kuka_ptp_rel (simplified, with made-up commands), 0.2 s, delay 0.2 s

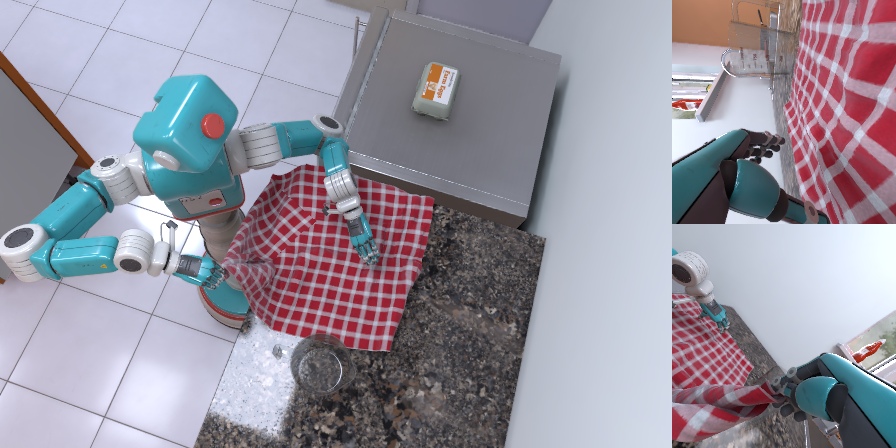R joints 121 48 -88 124 96 -38 28, 299 18 1137, 15 40 -90, 45 78 43, 0, tips 9 40 79, 16 32 83, 2 29 83, -8 28 81, -18 30 72. L joints -28 41 47 140 42 -66 -17, 273 336 968, 33 47 -82, -93 29 -21, 63, tips 10 8 81, 14 -69 82, 3 -70 83, -9 -70 80, -18 -67 69. Torso joints 365. Camera 614 129 2122, -34 12 -93, 27 96 3

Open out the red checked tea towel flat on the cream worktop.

L: PTP_REL {A1 7.45, A2 4.45, A3 -13.07, A4 -1.42, A5 -11.30, A6 -11.46, A7 9.96}
